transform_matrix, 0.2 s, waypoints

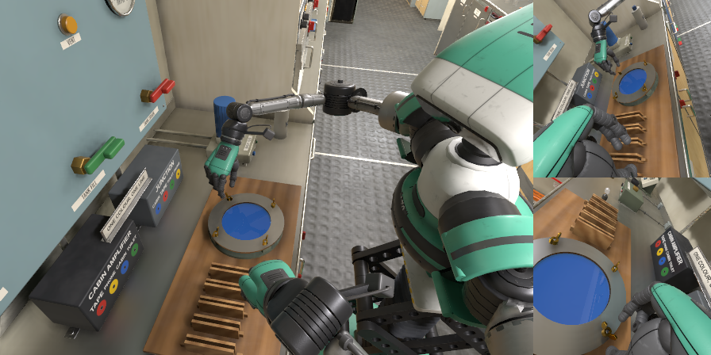R 544 -136 79, -1 0 -100, 33 94 -1, 21, tips 15 22 124, 15 72 126, 6 43 74, -10 40 66, -21 39 59. L 364 254 219, 0 0 -100, -46 89 0, 25, tips 15 -27 124, 23 -67 126, 6 -68 125, -10 -40 66, -22 -39 59. Base. Camera 366 493 722, 8 -73 -68, -99 -14 4
right matrix: -0.944 0.330 -0.014 0.544 0.330 0.944 -0.001 -0.136 0.012 -0.006 -1.000 0.079; gripper: 0.021; thumb: 0.015 0.022 0.124; index: 0.015 0.072 0.126; middle: 0.006 0.043 0.074; ring: -0.010 0.040 0.066; little: -0.021 0.039 0.059
left matrix: -0.886 -0.464 -0.003 0.364 -0.464 0.886 0.001 0.254 0.002 0.002 -1.000 0.219; gripper: 0.025; thumb: 0.015 -0.027 0.124; index: 0.023 -0.067 0.126; middle: 0.006 -0.068 0.125; ring: -0.010 -0.040 0.066; little: -0.022 -0.039 0.059
base: 0.000 0.000 0.000

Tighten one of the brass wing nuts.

right matrix: -0.947 0.323 -0.005 0.551 0.323 0.947 0.000 -0.135 0.005 -0.002 -1.000 0.079; thumb: 0.015 0.021 0.124; index: 0.015 0.072 0.125; middle: 0.006 0.044 0.074
left matrix: -0.886 -0.464 -0.003 0.364 -0.464 0.886 0.000 0.254 0.002 0.001 -1.000 0.219; gripper: 0.026; index: 0.024 -0.067 0.125; ring: -0.010 -0.041 0.065; little: -0.021 -0.039 0.059
base: 0.000 0.000 -0.001
